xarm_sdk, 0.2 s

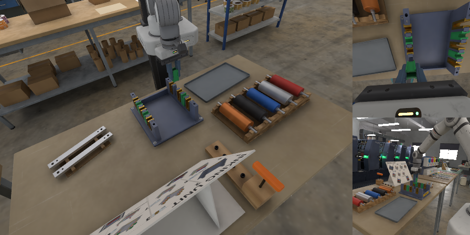R 593 -104 152, -1 0 -100, 19 -98 0, 22. Base. Camera 1176 -272 552, -66 17 -73, 35 93 -9
arm.set_servo_cartesian([593.2, -104.0, 152.4, 179.9, 0.5, 10.9])
arm.set_gripper_position(170)
base.move(0.0, 0.0, 0.0)

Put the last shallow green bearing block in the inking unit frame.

arm.set_servo_cartesian([593.3, -103.1, 148.3, 179.9, 0.5, 10.9])
arm.set_gripper_position(1)
